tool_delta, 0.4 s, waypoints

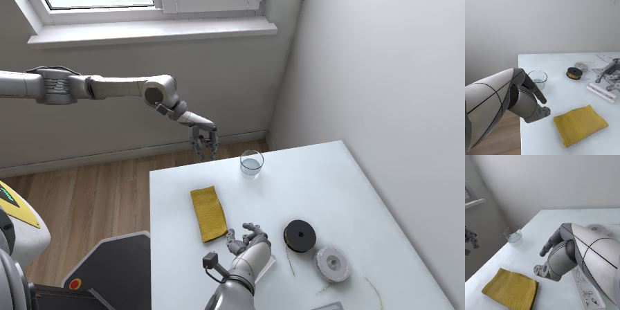R 47 571 170, -30 69 65, 92 3 39, 12, tips 15 31 134, 16 71 136, 7 47 80, -11 43 72. L -51 557 393, 14 79 -60, -96 -2 -26, 2, tips 16 -37 134, 17 -64 136, 7 -47 81, -11 -43 71. Camera 1424, 4 81 58, 100 -5 0

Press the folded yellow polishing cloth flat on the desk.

R501496505499500502502t500498500i500501500m500500500r500500500 L500500500500500500501t500500500i499500499m500499500r500501500
